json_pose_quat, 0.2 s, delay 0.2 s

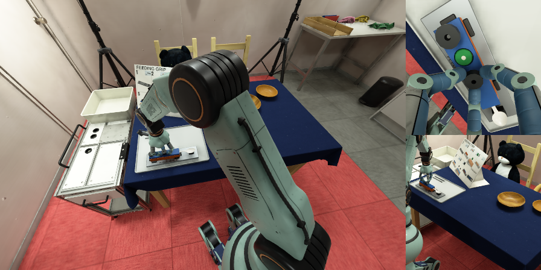R 480 155 72, 0 1 -100, 28 -96 0, 24, tips 0 -20 146, 19 7 146, -16 11 146. Camera 47 173 678, 55 -31 -78, -48 -87 0
{"arm": {"position": [0.480, 0.155, 0.072], "rotation": [0.003, -0.990, -0.140, -0.002], "gripper": 0.024, "thumb": [0.000, -0.020, 0.146], "index": [0.019, 0.007, 0.146], "middle": [-0.016, 0.011, 0.146]}}

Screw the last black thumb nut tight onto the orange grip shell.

{"arm": {"position": [0.481, 0.157, 0.087], "rotation": [0.003, -0.981, -0.196, -0.002], "gripper": 0.032, "thumb": [0.000, -0.023, 0.146], "index": [0.022, 0.010, 0.146], "middle": [-0.021, 0.013, 0.146]}}
